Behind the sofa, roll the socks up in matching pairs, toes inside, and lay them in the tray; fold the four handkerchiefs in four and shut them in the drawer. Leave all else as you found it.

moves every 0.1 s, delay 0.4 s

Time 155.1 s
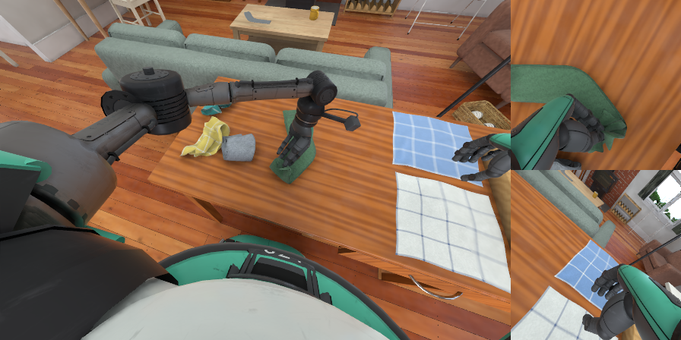C562 R627598299500600500527500596040t515519624i521574625m504574625r488575621l472577609e618557192 L521616316445562444457421456000t515459625i520446626m505449625r487453622l473451610e455555313 E515555

L502501502507499492500t503477489i500512495m500503497r500495500l499495500
L501500503510499489500t501498497i501496499m499492499r500490500l498485501
L501499502512499487500t500514499i500493498m499486500r500479502l498482500
L502498502514500487500t500517500i500486499m500487500r500484501l500487500
L502498501513500487500t500518501i500487500m500490501r500490499l501494499
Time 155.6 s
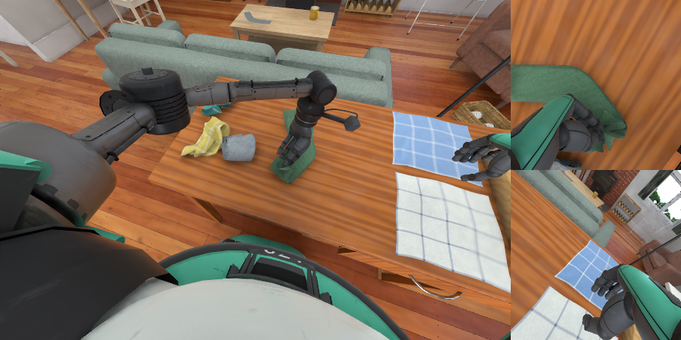C562 R627598299500600500527500596040t515519624i521574625m504574625r488575621l472577609e618557192 L522616316445563445456422455000t515459625i520446626m505449625r487453622l473451610e454555313 E515555

L502497501511500488500t500507500i500492500m500496500l502496499
L502497502509500490500t500501500i500499500e483497500
L503499503507500493500
L502500503504500496500l500499500
L502500502
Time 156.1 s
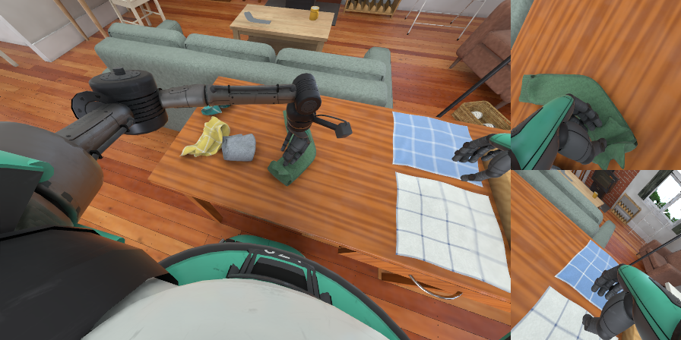C562 R627598299500600500527500596040t515519624i521574625m504574625r488575621l472577609e618557192 L524617318463585462441447439024t515473624i521434625m504434625r487433622l472433610e442555313 E515555

hold
L501499500
hold
hold
L500500500
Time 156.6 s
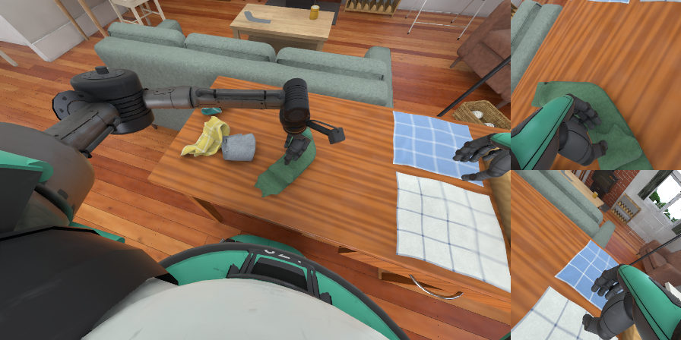C562 R627598299500600500527500596040t515519624i521574625m504574625r488575621l472577609e618557192 L525616320473592471436461434027t515474624i521433625m504432625r487433621l473430609e437554313 E515555

L500498500501500500500t500501500i500499500m500499500r500498500l500499500
L498488498504500497500
L496479497508500493500
L495480496510500490500
L494488494511500490500
L492494492511500490500
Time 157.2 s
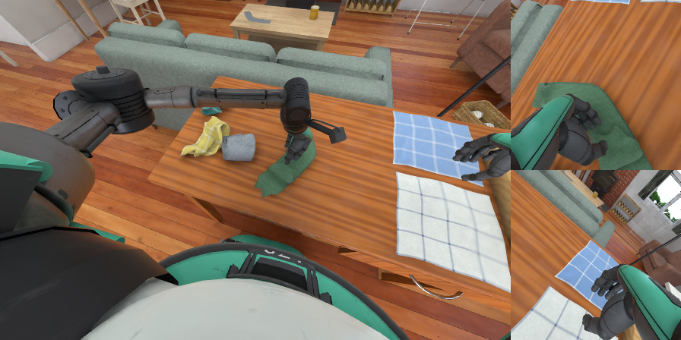C562 R627598299500600500527500596040t515519624i521574625m504574625r488575621l472577609e618557192 L525615320473592472436461434027t515474624i521432625m504432625r487432621l473430609e437554313 E515555

L490496491510500490500
L489496489510500489500
L488497487510500489500
L486498485511500490500
L486499485510500491500
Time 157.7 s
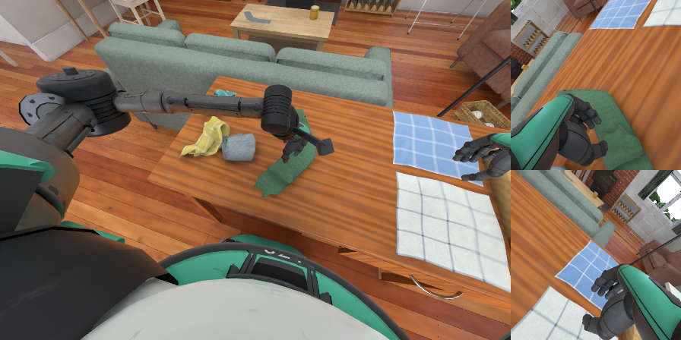C562 R627598299500600500527500596040t515519624i521574625m504574625r488575621l472577609e618557192 L523608318490599491431487429028t515475624i521432625m504431625r487431621l473429609e426553311 E515555

L491499490506500494500
L496500496
hold
hold
L491504492498500501500t500498500i500502500m500502500r500502500l500502500e494496497
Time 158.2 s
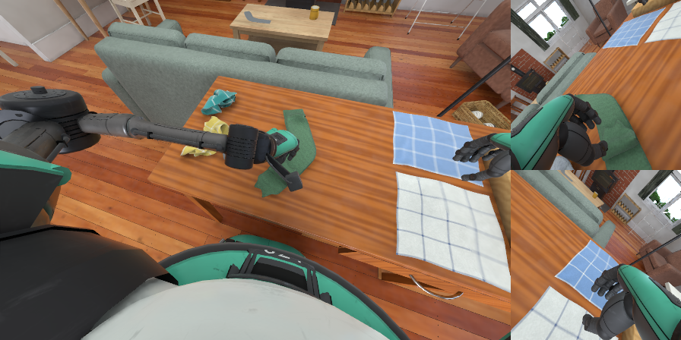C562 R627598299500600500527500596040t515519624i521574625m504574625r488575621l472577609e618557192 L517607312507599509431511429028t515475624i521432625m504431625r487431621l473429609e412555303 E515555

L483507483497501503500t500494499i500503500m500501500
L481511481496501504500t500498500i500502500m500502500
L483514484496501504500t501493499i500503499m500502500
L487517488496501503500t501486497i500507498m500504499
L491519491496501503500t500502500i500499500m501500500
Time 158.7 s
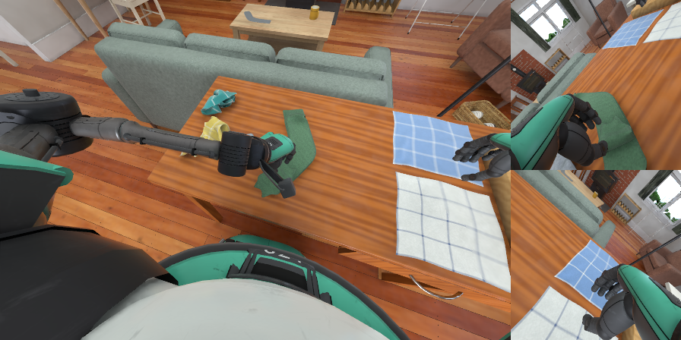C562 R627598299500600500527500596040t515519624i521574625m504574625r488575621l472577609e618557192 L514608309508599509431512429027t515474624i521433625m504432625r487432621l473430609e409555301 E515555

L495522494496500503500t499506501m500499500
L497524496497500503500
L498516498
hold
hold
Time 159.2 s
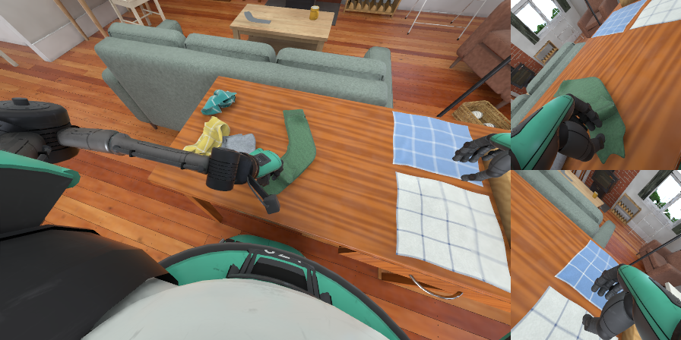C562 R627598299500600500527500596040t515519624i521574625m504574625r488575621l472577609e618557192 L507617302502600501429502430015t516466623i521437624m504435625r487433621l473431609e404556297 E515555

hold
L500501500
L500502500
L500503499
L500503500
L500503500
hold
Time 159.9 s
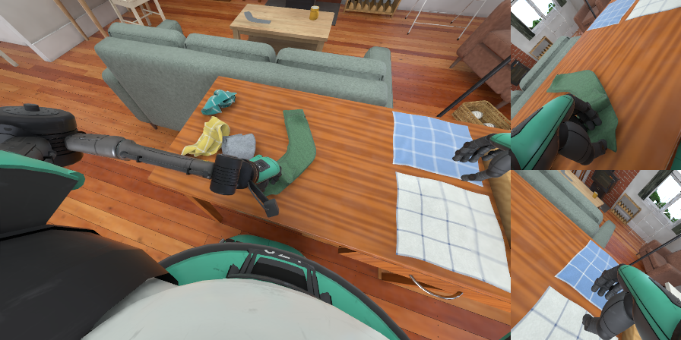C562 R627598299500600500527500596040t515519624i521574625m504574625r488575621l472577609e618557192 L506622301500600500429500430024t515473624i521434625m504434625r487433621l473431609e405559297 E515555

Lm500499501
Li500499501
L499503499
Lt501500500i501499501
hold
Lt501496500i500505500m500504500r500504500l500505500
Lt500496500
L499503499t500496500i500505500m500504500r500504500
Lt500496500i500506500m500504500r500504500l500505500
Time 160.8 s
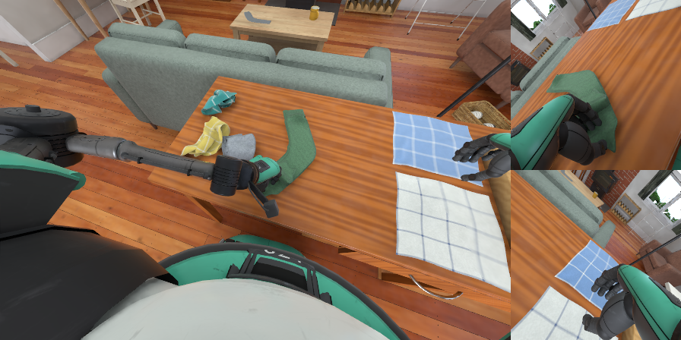C562 R627598299500600500527500596040t515519624i521574625m504574625r488575621l472577609e618557192 L506623301500600500429501430023t515473624i521435625m504434625r487433621l473431609e405559297 E515555

Li500505500m500504500r500504500
L499503499t500496500i500506499m500504500r500504500l500504500
Lt500496500i500506499m500504500r500504500l500505500
Li500505500m500504500r500504500
Lt500496500i500504500m500504500r500504500l500505500
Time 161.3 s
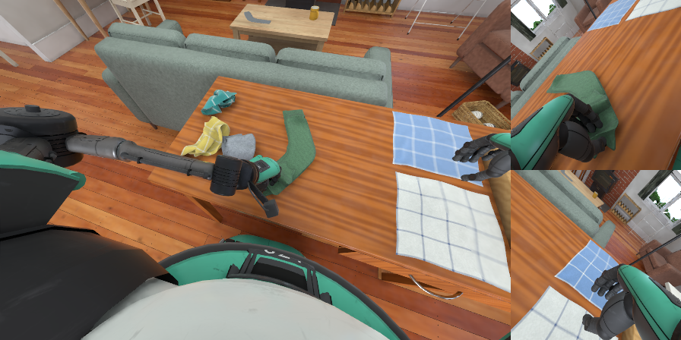C562 R627598299500600500527500596040t515519624i521574625m504574625r488575621l472577609e618557192 L506623301501600500429501430014t515469624i521439626m504439625r487437621l472437609e405559296 E515555

Lt500496500i500505500m500504501r500505500l500505500
Lt499495500i500505499m500504500r500505500l500505500
Lt500494500i500506499m500504500r501505500l500505500
Lt500493499i500502499m500505500r501505500
Lt500498499m500505500r500505500
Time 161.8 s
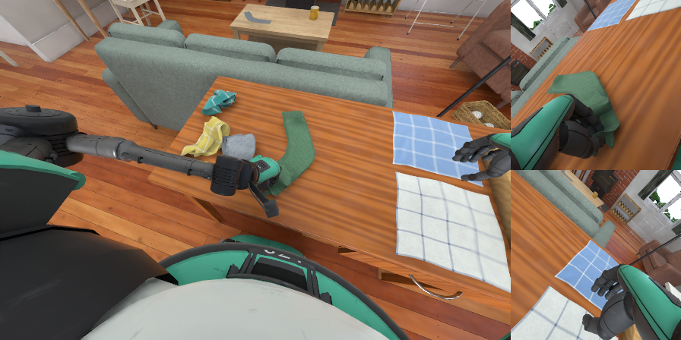C562 R627598299500600500527500596040t515519624i521574625m504574625r488575621l472577609e618557192 L506623301500600500429500430003t516464624i521446626m504445625r487444621l472444609e405559297 E515555

L499503500t500489497i499507498m500502499
Lt502475491i499513495m501504497
Lt503464484i498518492m501506496
L499502500t504463482i497520491m501508496
Lt503463482
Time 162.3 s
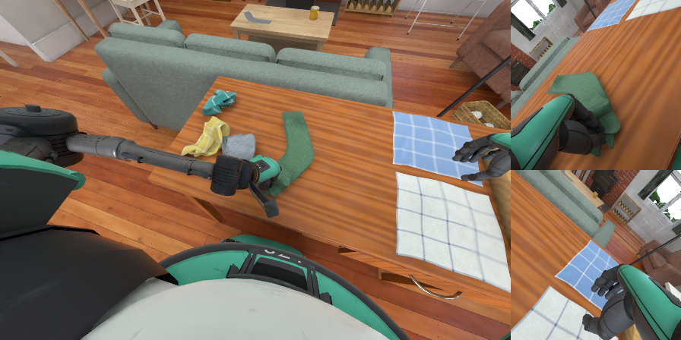C562 R627598299500600500527500596040t515519624i521574625m504574625r488575621l472577609e618557192 L506622301500600500429500430000t515464626i521449626m504451626r487452622l472450609e405559297 E515555

hold
L499503500
Li497521490
hold
hold
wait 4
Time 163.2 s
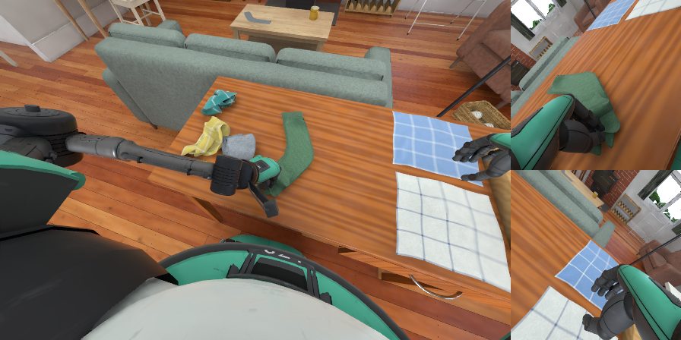C562 R627598299500600500527500596040t515519624i521574625m504574625r488575621l472577609e618557192 L506623301500600500429500430000t516461625i521448626m504452625r487453621l472451609e405559297 E515555

L503492504495499506500
L506485507490499511500
L509483509488500513500
L509485510488500513500
L510487510488500513500
L511490511488501513500
L512493512488501513500
L513495513488500513500
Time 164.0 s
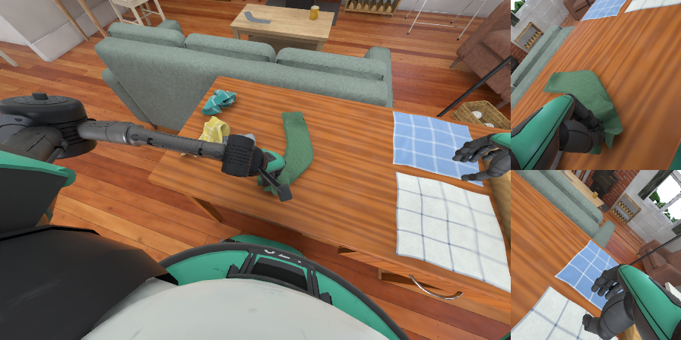C562 R627598299500600500527500596040t515519624i521574625m504574625r488575621l472577609e618557192 L508618302488599488431483430000t516460625i521447626m504452625r487453621l472451609e411556302 E515555

L514498513488500513500
L514500514488500512500e537496509
L515503515488500512500
L515505516488500512500
L516506515489500511500
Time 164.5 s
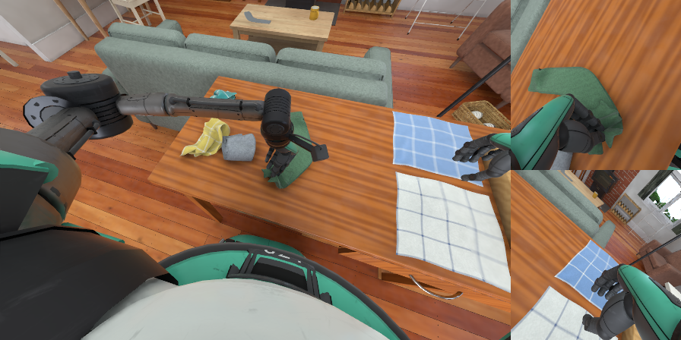C562 R627598299500600500527500596040t515519624i521574625m504574625r488575621l472577609e618557192 L513613308466588467438452438000t516460625i521447626m504452625r487453621l472451609e428554311 E515555

L516507516491500510500
L516510516492500509500
L514511515493500507500
L508507509496500504500
hold
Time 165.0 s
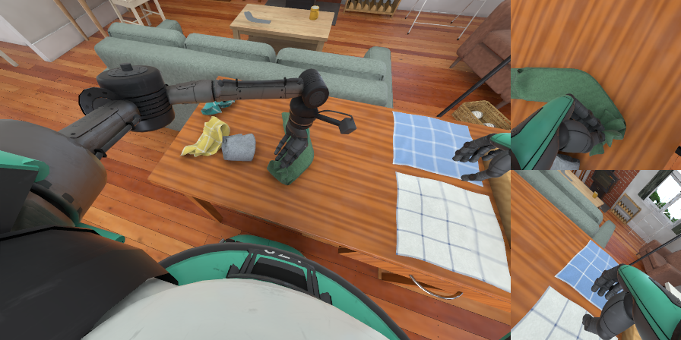C562 R627598299500600500527500596040t515519624i521574625m504574625r488575621l472577609e618557192 L520614315448568449451427452000t516460625i521447626m504452625r487453621l472451609e450553313 E515555

hold
L500500500
hold
hold
hold
